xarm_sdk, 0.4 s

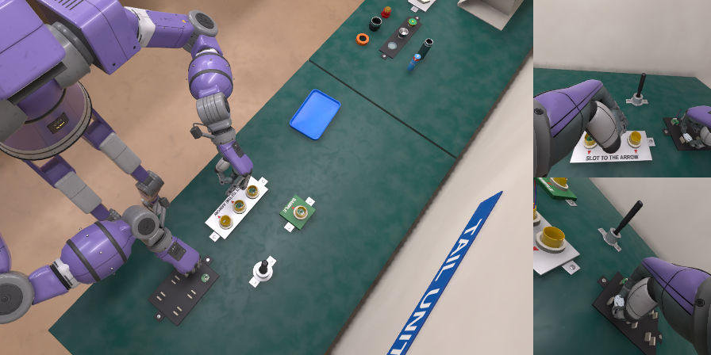R 489 -46 34, 5 -13 -99, 99 15 3, 10, tips 15 29 124, 15 63 126, 7 45 64, -10 42 57. L 463 158 137, 14 -60 -79, -97 -22 0, 0, tips 21 -44 81, 18 -48 125, 6 -43 75, -10 -40 66. Base. Camera 730 -87 1128, -20 32 -93, 78 62 5
right.set_servo_cartesian([489.3, -46.0, 33.8, 178.5, 7.7, 98.7])
right.set_gripper_position(92)
right.move_thumb(14.9, 28.8, 124.4)
right.move_index(15.2, 63.3, 125.7)
right.move_middle(6.9, 44.9, 64.1)
right.move_ring(-9.9, 42.3, 56.8)
left.set_servo_cartesian([463.3, 158.4, 137.4, 179.9, -38.0, -76.9])
left.set_gripper_position(0)
left.move_thumb(20.8, -43.9, 80.5)
left.move_index(17.6, -47.6, 124.5)
left.move_middle(6.3, -43.4, 74.7)
left.move_ring(-10.2, -40.3, 66.4)
base.move(0.0, 0.0, 0.0)

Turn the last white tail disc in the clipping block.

right.set_servo_cartesian([488.0, -42.0, 31.2, 178.6, 21.2, 100.7])
right.set_gripper_position(0)
right.move_thumb(15.9, 36.4, 122.7)
right.move_index(16.3, 55.5, 123.7)
right.move_middle(6.9, 44.9, 64.0)
right.move_ring(-9.8, 42.4, 56.7)
left.set_servo_cartesian([463.2, 158.4, 137.1, 179.8, -38.1, -76.9])
left.move_thumb(20.8, -44.0, 80.6)
left.move_index(17.5, -48.2, 125.0)
left.move_middle(6.2, -42.9, 75.0)
left.move_ring(-10.2, -40.4, 66.3)
base.move(0.0, 0.1, 0.0)
